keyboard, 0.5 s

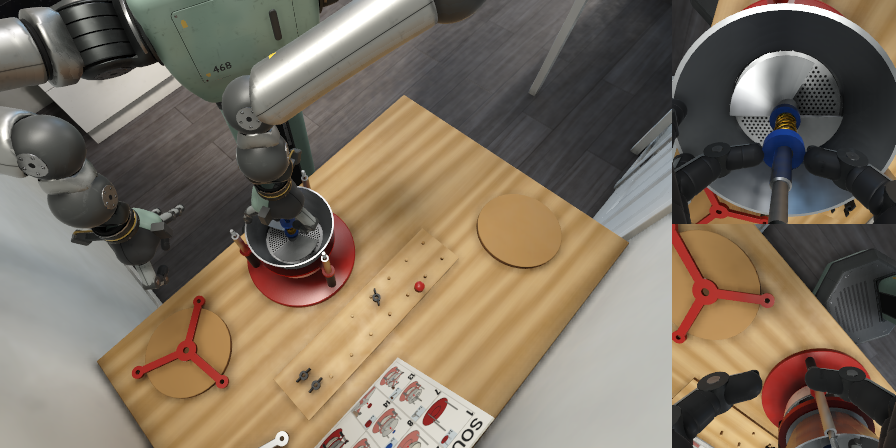R -361 654 250, 0 100 1, -11 -1 99, 29, tips 0 -24 129, 23 99 133, 0 22 131, -23 99 132. L -146 691 335, -4 100 2, 92 4 -40, 27, tips 0 23 129, 23 -78 145, 0 -21 131, -23 -78 145. Base. Camera 873, -6 90 43, 100 7 0

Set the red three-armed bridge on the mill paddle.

R> f85 s76 e21 x1 L> r24 z14 thumb 0 7 0 index 0 -16 -9 middle 0 -8 0 ring 0 -16 -9
